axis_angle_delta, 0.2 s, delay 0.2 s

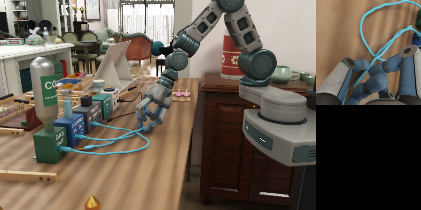R 528 -84 23, 48 26 -84, 68 -71 17, 5, tips 0 -11 158, 21 0 125, 0 13 158, 23 0 99. Base. Camera 616 820 380, -14 -95 -29, -99 15 0

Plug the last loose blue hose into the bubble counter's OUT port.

position: 1.6 -1.4 1.5; rotation: 0.59 0.19 0.79 3.5; gripper: 0.3; thumb: 0.0 0.1 0.0; index: 0.0 0.0 0.0; middle: 0.0 -0.1 -0.1; ring: 0.0 0.0 -0.1
base: 0.0 0.0 0.0
